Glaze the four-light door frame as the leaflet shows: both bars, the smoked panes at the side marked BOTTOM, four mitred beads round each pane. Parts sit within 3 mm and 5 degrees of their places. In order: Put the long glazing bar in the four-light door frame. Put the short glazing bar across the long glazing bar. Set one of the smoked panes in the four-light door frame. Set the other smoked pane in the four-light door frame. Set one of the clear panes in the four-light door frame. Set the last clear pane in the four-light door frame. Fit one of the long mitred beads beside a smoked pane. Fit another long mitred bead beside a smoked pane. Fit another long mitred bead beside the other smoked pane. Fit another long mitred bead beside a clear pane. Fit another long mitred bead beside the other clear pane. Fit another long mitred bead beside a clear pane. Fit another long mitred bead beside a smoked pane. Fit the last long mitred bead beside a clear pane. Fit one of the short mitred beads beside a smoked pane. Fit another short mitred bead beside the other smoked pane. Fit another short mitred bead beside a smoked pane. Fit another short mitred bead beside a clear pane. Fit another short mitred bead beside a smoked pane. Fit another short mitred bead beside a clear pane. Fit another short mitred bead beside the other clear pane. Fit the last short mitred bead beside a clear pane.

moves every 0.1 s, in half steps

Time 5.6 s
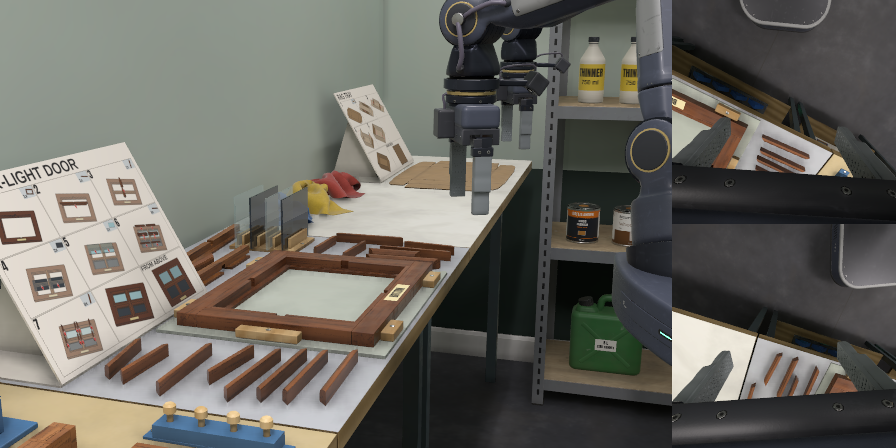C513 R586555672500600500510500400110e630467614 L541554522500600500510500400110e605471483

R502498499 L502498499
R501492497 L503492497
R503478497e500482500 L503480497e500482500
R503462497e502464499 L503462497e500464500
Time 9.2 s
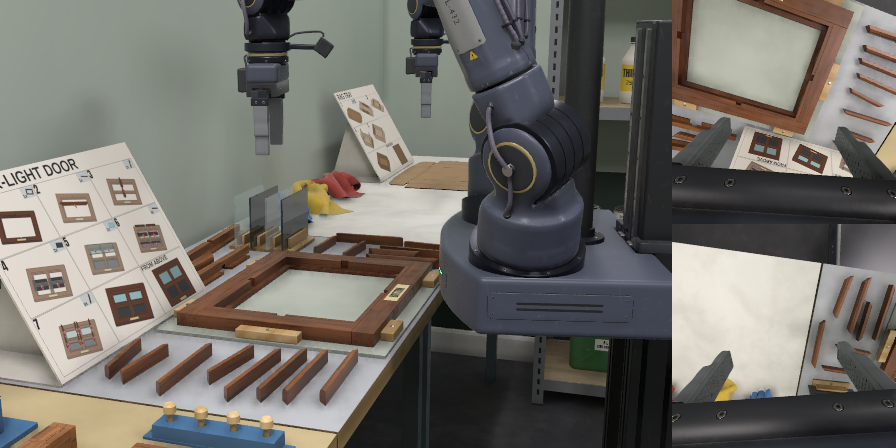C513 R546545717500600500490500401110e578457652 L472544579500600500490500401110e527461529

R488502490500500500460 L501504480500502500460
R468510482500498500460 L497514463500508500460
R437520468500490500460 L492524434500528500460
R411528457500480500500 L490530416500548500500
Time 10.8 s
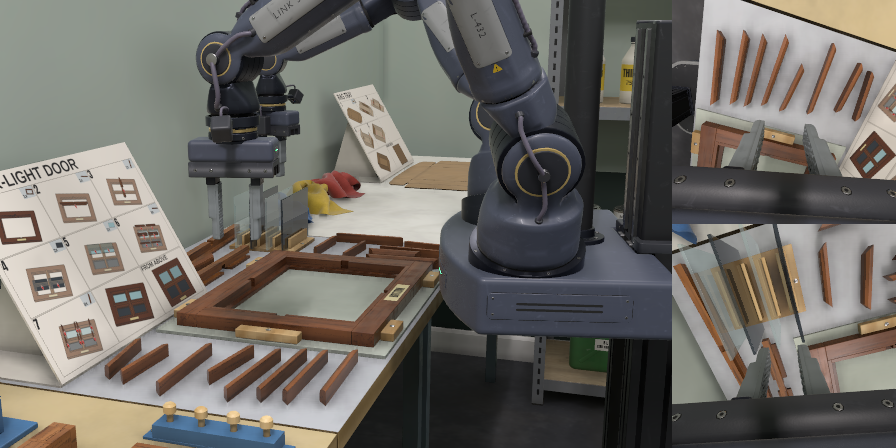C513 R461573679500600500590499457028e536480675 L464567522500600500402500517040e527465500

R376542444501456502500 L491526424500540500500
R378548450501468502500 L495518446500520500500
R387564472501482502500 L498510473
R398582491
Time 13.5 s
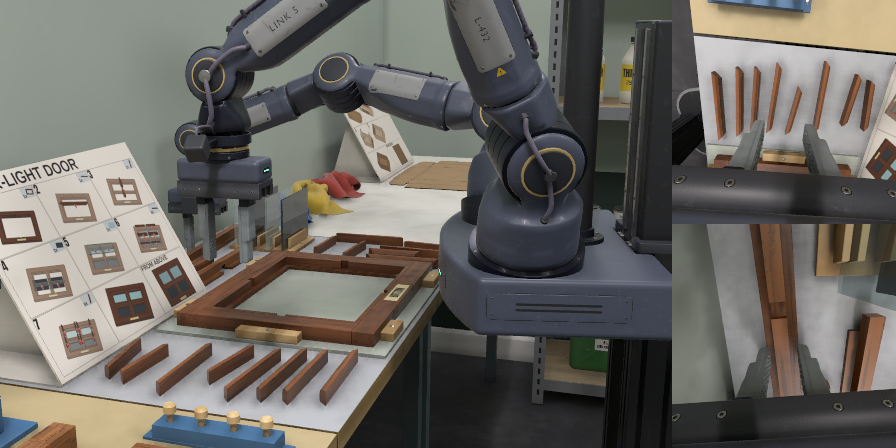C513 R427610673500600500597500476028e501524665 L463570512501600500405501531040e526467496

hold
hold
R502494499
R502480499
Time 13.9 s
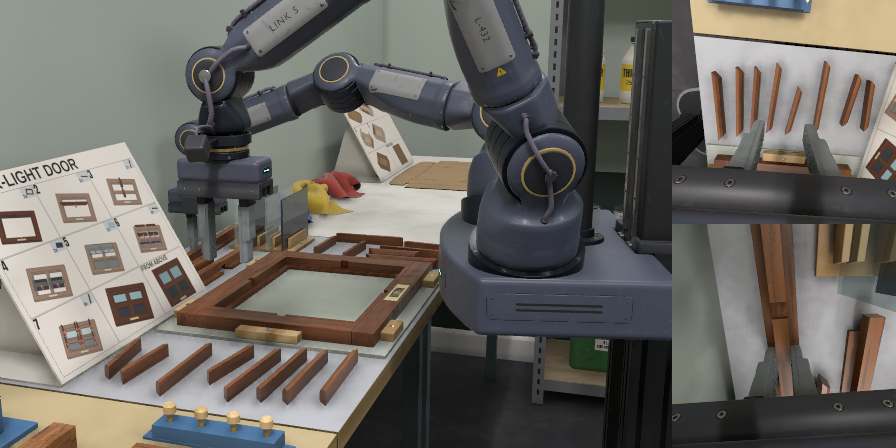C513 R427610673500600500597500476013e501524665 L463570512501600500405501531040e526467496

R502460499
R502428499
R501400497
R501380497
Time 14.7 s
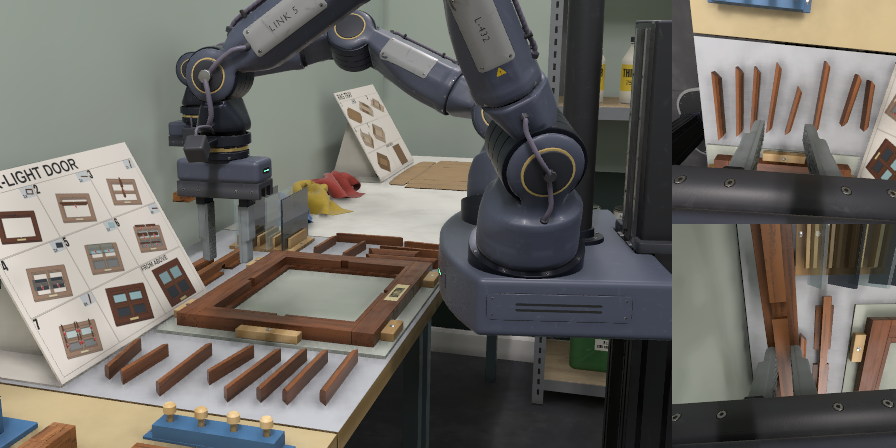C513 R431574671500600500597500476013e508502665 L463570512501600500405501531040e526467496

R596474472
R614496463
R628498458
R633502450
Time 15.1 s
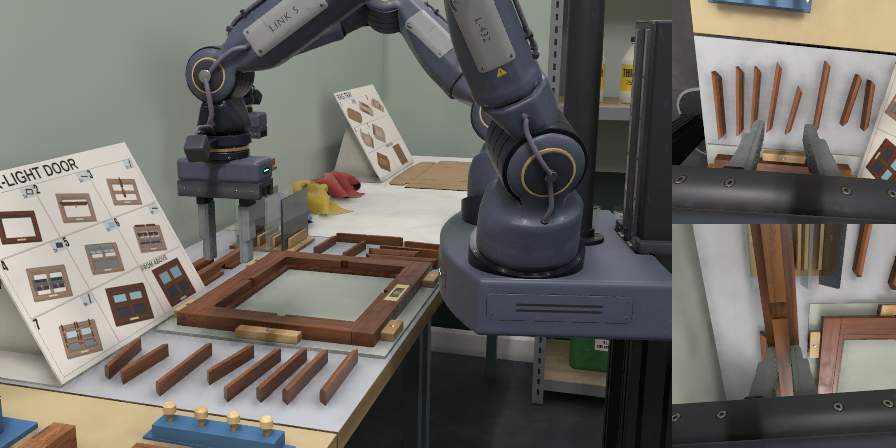C513 R452571664499600500597501476013e526484670 L463570512501600500405501531040e526467496

R629510434
R606522413
R574536389499502498500
R544546374499504498500
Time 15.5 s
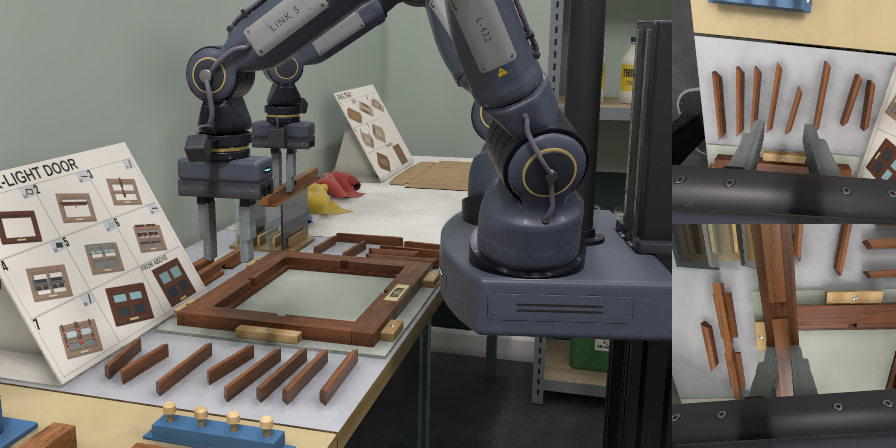C513 R474575648499600500597501475013e537474667 L464570512501600500405501531040e526467496

R531552367499504498500e448510464
R528554365500504500500e437516458
R528554365500504500500 L504498500
R526552366500504500500
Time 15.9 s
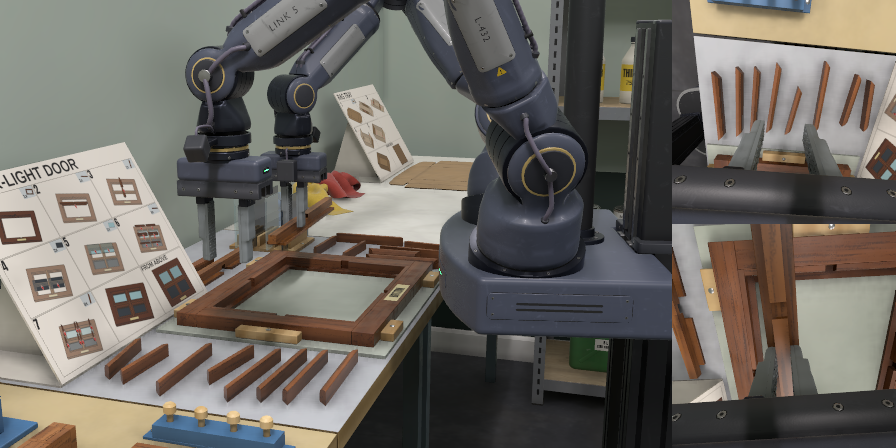C513 R479585624500600500596500472013e525476658 L463570512501600500405501531040e526467496

R526552366500506500500
R526550375
R524546388
R518540418498502501500
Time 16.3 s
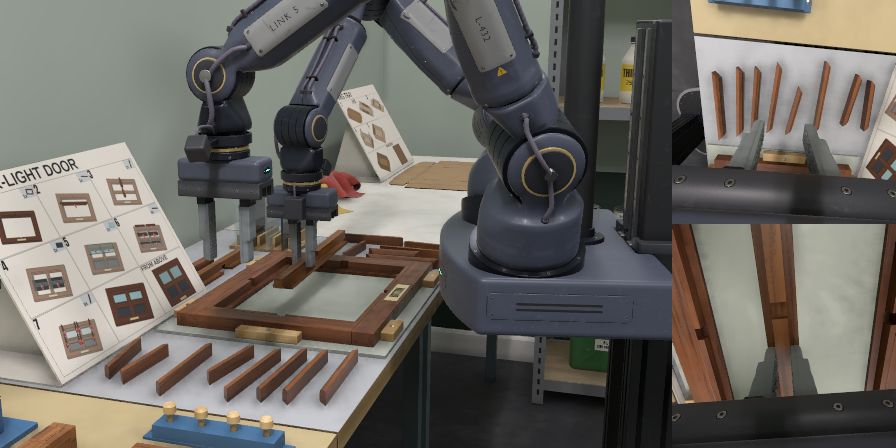C513 R484597595501600501595500470013e512481640 L463570512501600500405501531040e526467496

R509534456
R504528483
R502514495
hold
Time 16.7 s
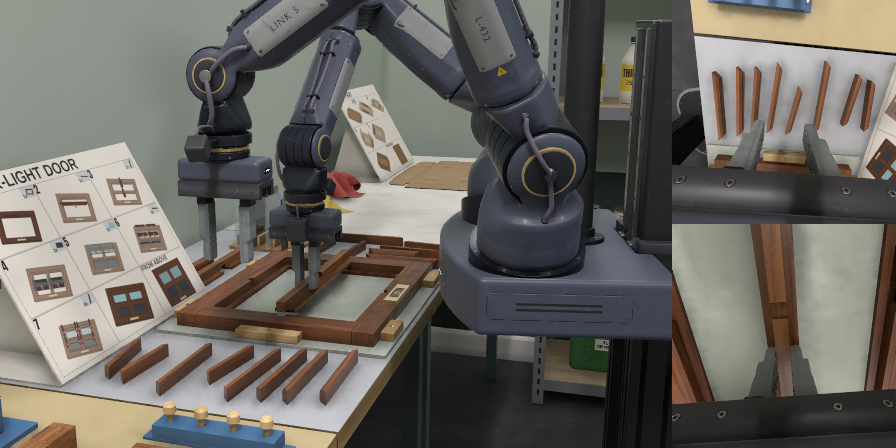C513 R485603588500600500595499469013e508485634 L463570512501600500405501531040e526467496

hold
hold
hold
R501502504503500501500
R501506504504500500500
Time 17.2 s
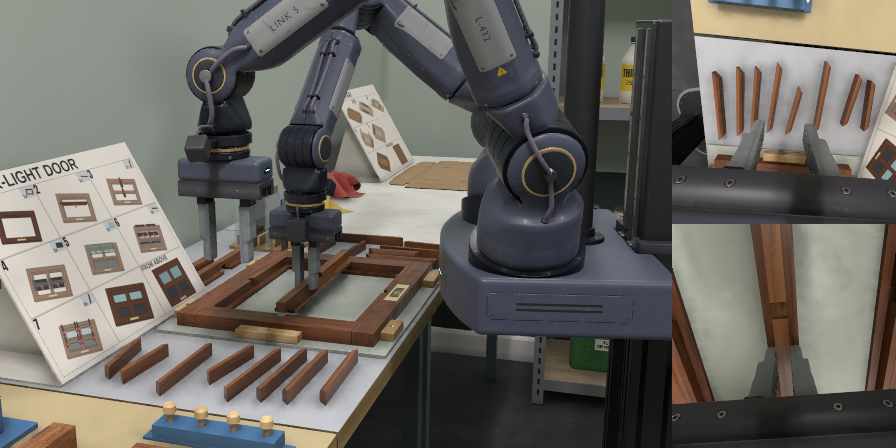C513 R485603589500600501595500469013e508484633 L464570512501600500405501531040e526467496

R503506503
R501504502
R502502499
R501502497
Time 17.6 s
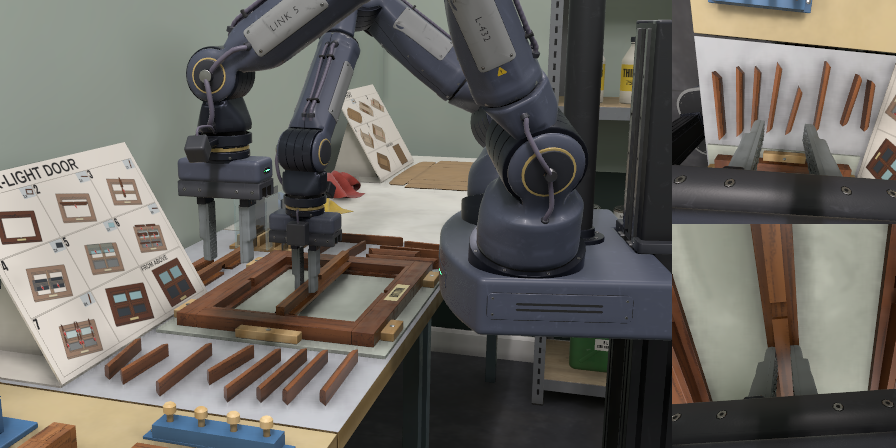C513 R485604588500600502595500469013e507485632 L463570512501600500405501531040e526467496

R501502497498500501500
R502502499
hold
R503500501
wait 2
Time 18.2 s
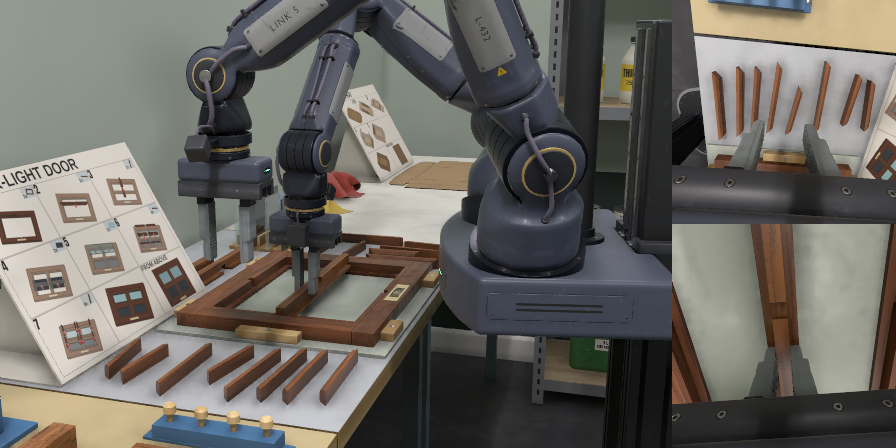C513 R485605588500600501595500469013e507486632 L463570512501600500405501531040e526467496

hold
hold
hold
R503500501
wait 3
R503502501
R501508502
R501508502
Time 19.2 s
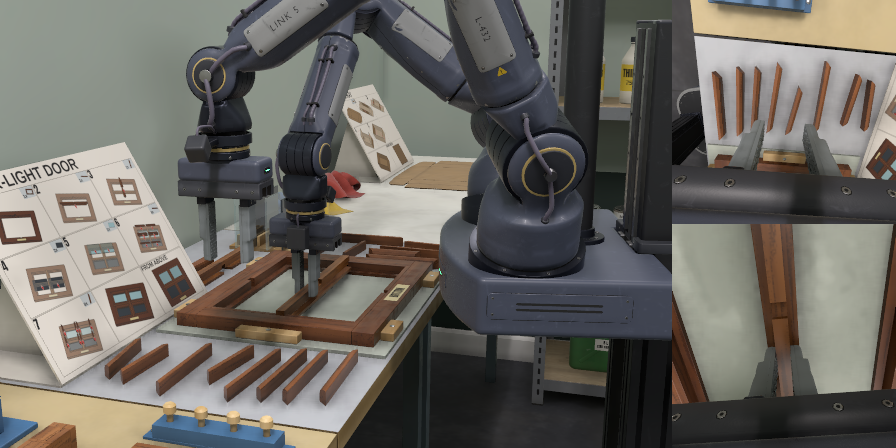C513 R485607588500600501595500469013e507486632 L464570512501600500405501531040e526467496

R503506501
R503504501
R503504501
R501506502
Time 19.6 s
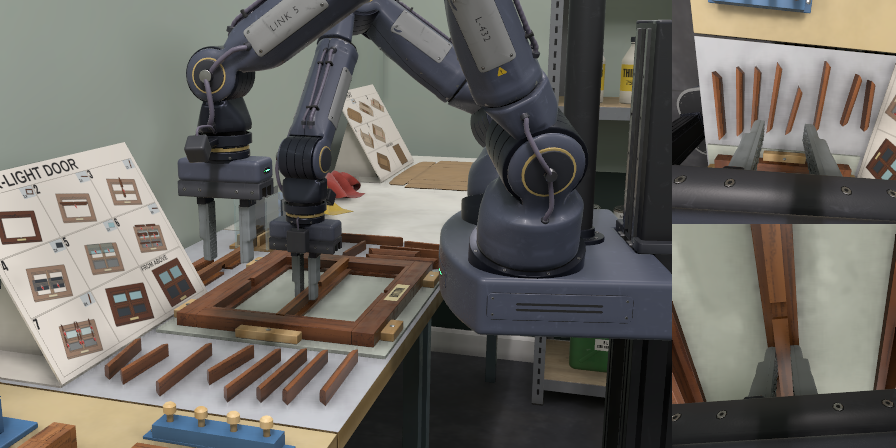C513 R485607588500600501595500469013e506487631 L464570512501600500405501531040e526467496

R501506502498500501500
R503506501
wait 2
R503498501
R503490501
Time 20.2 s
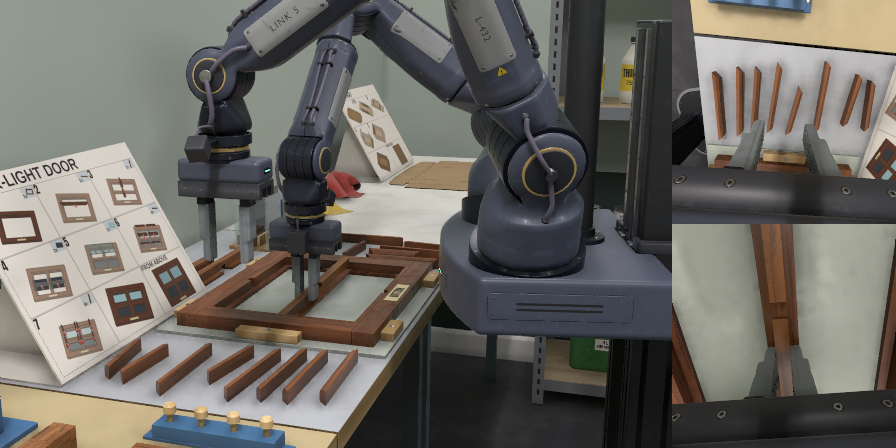C513 R485608588500600501595500469013e506487631 L463570512501600500405501531040e526467496

hold
hold
R502502499
R502506499
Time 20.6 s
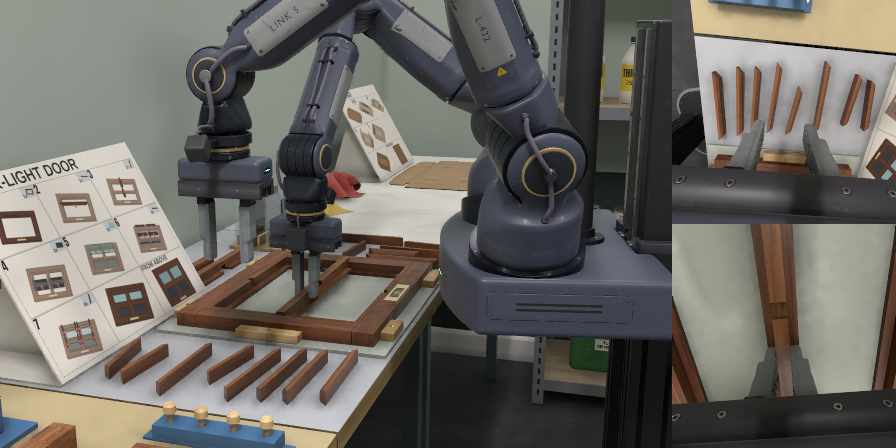C513 R485607588500600500595500469013e506487632 L464570512501600500405501531040e526467496

R503508501
R503506501
R503504503
hold
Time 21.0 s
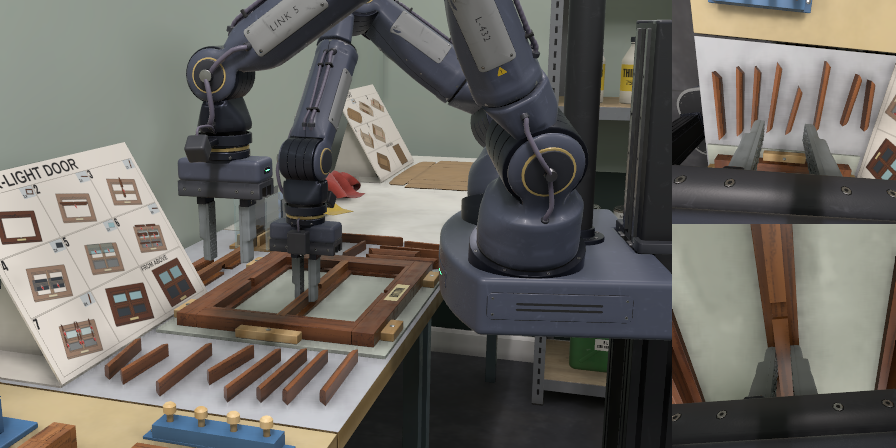C513 R485608588500600500595500469013e506487631 L464570512501600500405501531040e526467496

hold
R503502503502500499513
hold
hold
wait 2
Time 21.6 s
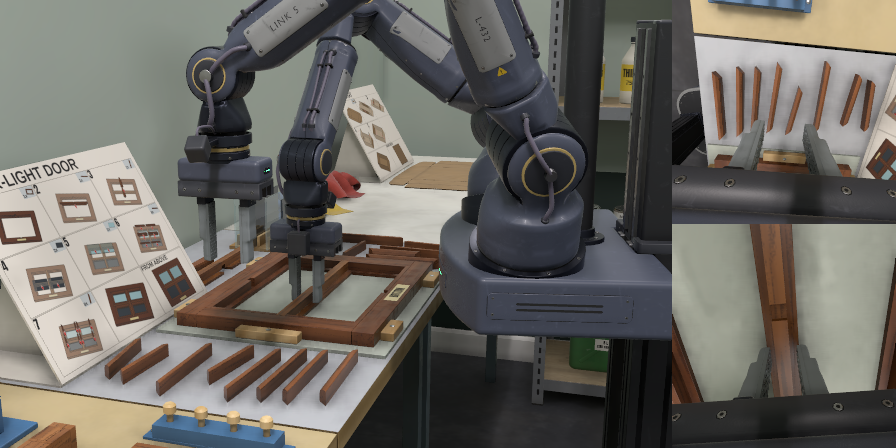C513 R485609589500600500595500469026e506487631 L463570512501600500405501531040e526467496

R500498500
R500488500
R502470499
R494458519500512500500
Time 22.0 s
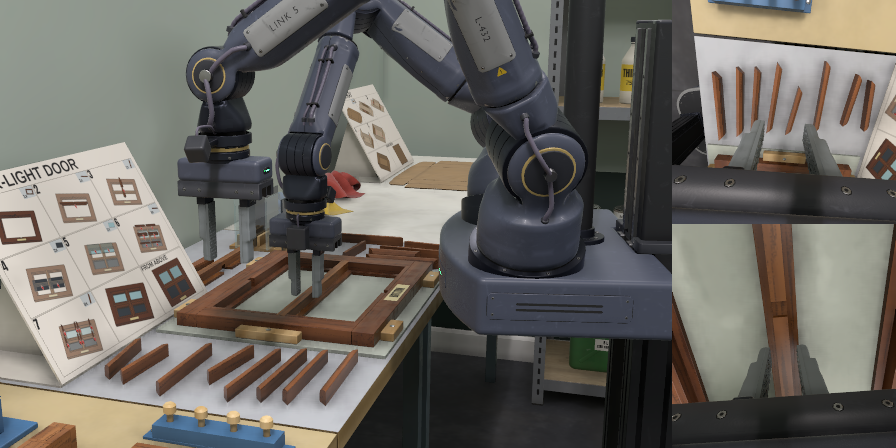C513 R485605588500600500595500468026e507486632 L463570512501600500405501531040e526467496

R476458550500532500503
R467468570500558500500e523482551
R465472571500584500500
R472476562500598500500
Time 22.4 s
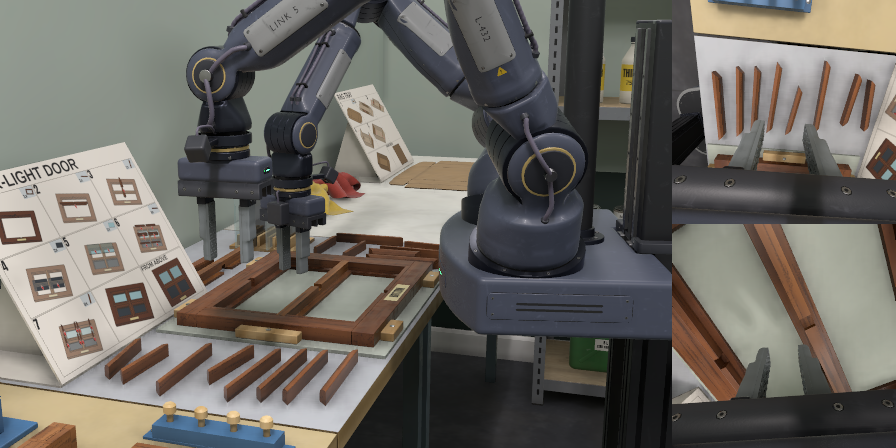C513 R478598602500600500570500429029e512482640 L463570512501600500405501531040e526467496

R472476557501602502500
R474478555501600502500
R474476555500602500500
R476478554500602500500
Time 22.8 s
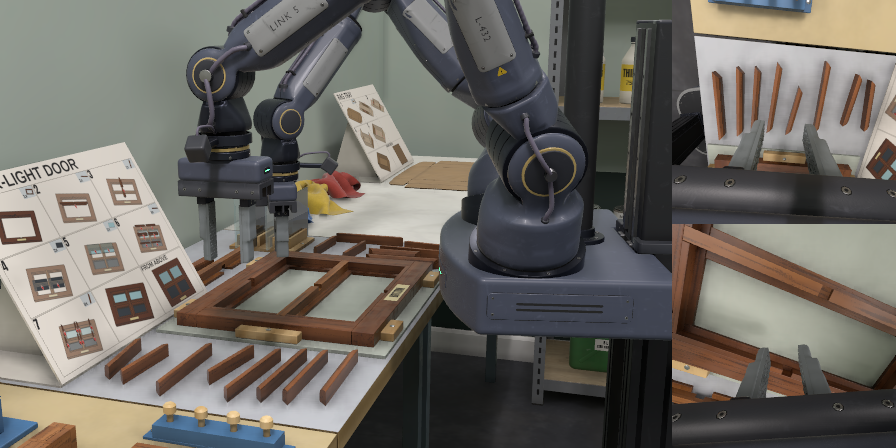C513 R473594613500600500506500400029e516477641 L464570512501600500405501531040e526467496

R474478555501602502500
R474478555501602502500
R474476555500600500500
R474476555500602500500
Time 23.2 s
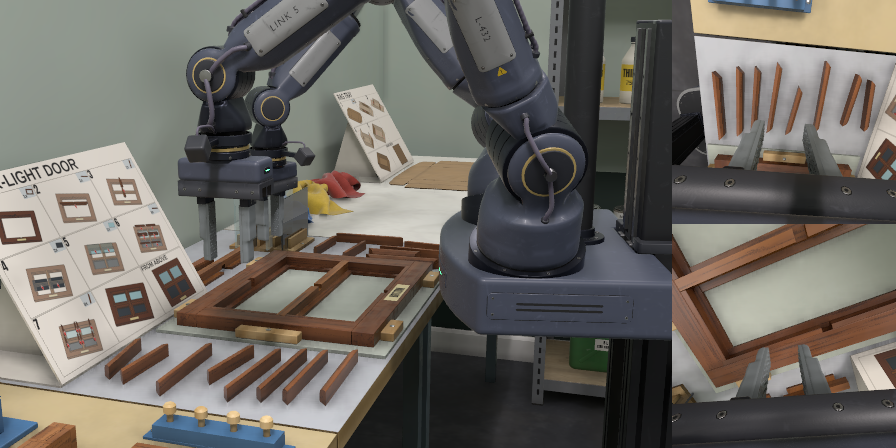C513 R468590623500600500445500417029e519475641 L464570512501600500405501531040e526467496

R476478554500600500500e504498500
R476478554501602502500e502498499
R476478554501602502500
R471476558500602500500
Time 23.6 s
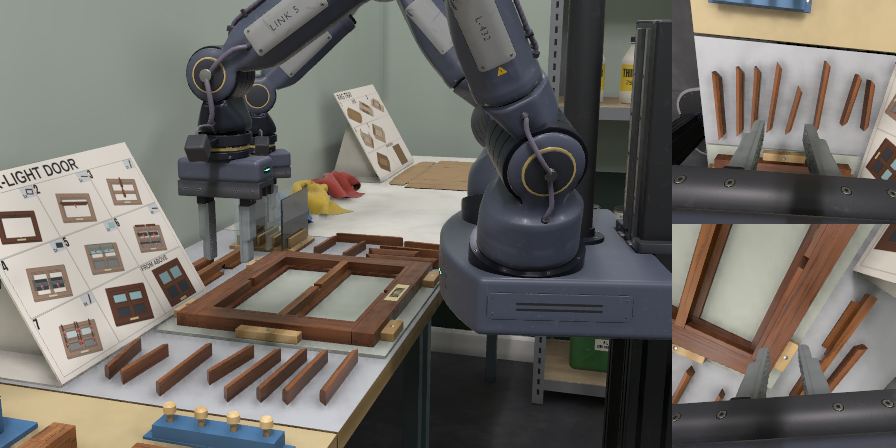C513 R462585635500600500401500483029e520474640 L464570512501600500405501531040e526467496

R463478567500600500500
R450498572500580500500
R432534570501546502500
R429568555
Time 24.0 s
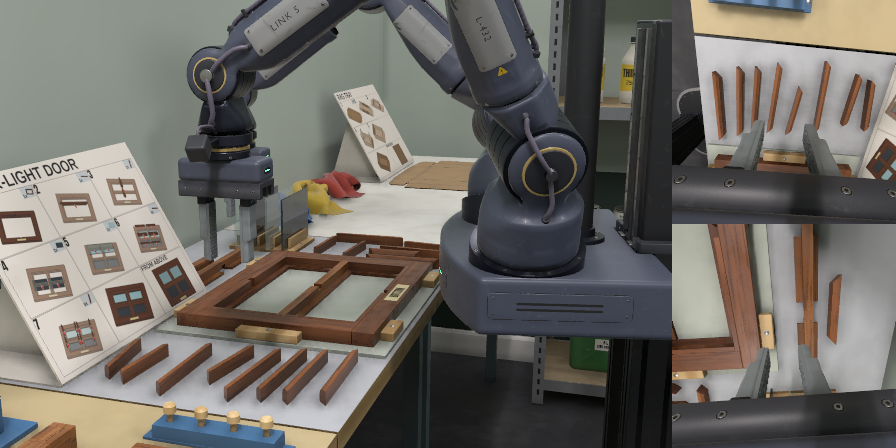C513 R450588649500600500404500529029e514480640 L464570512500600500405501531040e526467496

R442580533
R464570513
R486554503
R498532501501500502500
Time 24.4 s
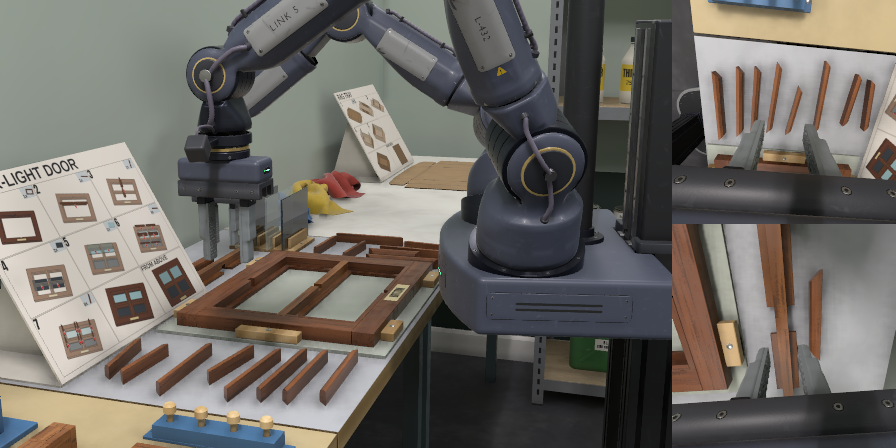C513 R443601652500600500404500529029e504493642 L464570512501600500405501531040e526467496

R502516499
hold
hold
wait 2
R502512499
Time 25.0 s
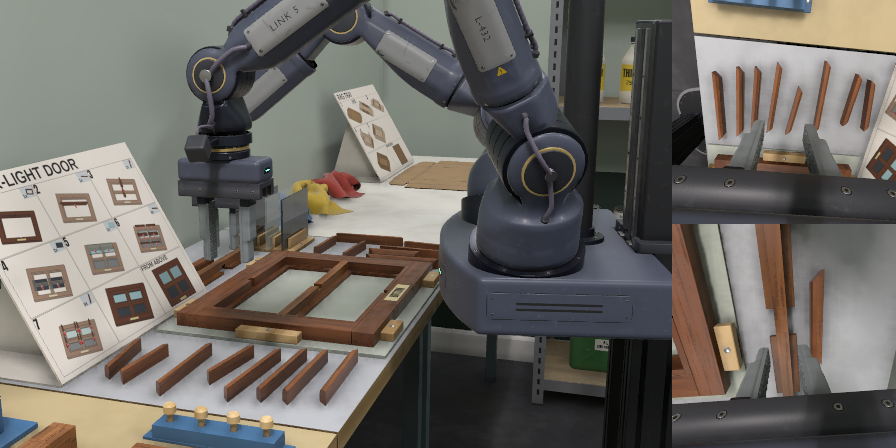C513 R443603652500600501404500530029e503494642 L464570512501600500405501531040e526467496

R502528499
R502536499
R502534499500500500471
R501522497
